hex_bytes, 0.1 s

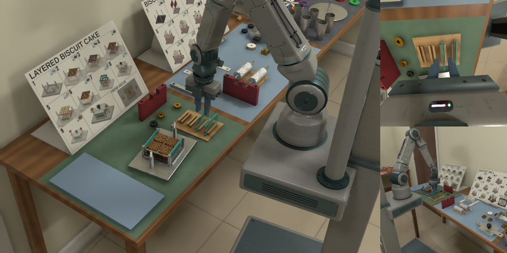R 52 1098 1401, 0 100 0, 84 0 -54, 22. Base. Camera 1982, 1 64 77, 100 -1 0

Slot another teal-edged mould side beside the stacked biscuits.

8027FF84980080180FCCB800800800
